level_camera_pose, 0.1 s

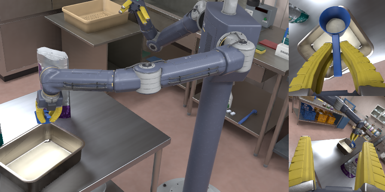R 1 693 1816, 2 15 -99, -91 -41 -8, 110. L -331 937 1237, -21 95 25, 92 10 37, 14. Camera 1163, 4 54 84, 100 -7 0
R500673704502515401409459492110 L417734559479595525592510537014

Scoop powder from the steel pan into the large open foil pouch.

L417732559479594527592510537000
